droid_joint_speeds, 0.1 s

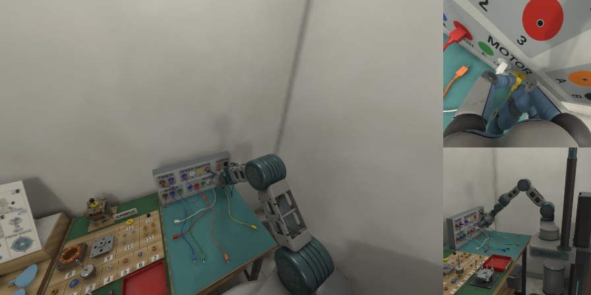R joints 74 -79 38 101 6 -2 96, 690 -144 85, 69 -4 -72, -5 -100 0, 7, tips 0 -16 156, -23 0 94, 0 10 157, 17 0 122. Torso joints 588. Base. Camera 21 126 762, 79 -35 -51, -41 -91 0

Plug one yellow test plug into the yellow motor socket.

[-0.02, 0.02, 0.02, -0.03, 0.00, 0.01, 0.00, 1.00, 0.000, 0.000, 0.000, 0.000, 0.000, 0.000, 0.000, 0.000, 0.000, 0.000, 0.000, 0.000, 0.000, 0.000, 0.000, 0.00]
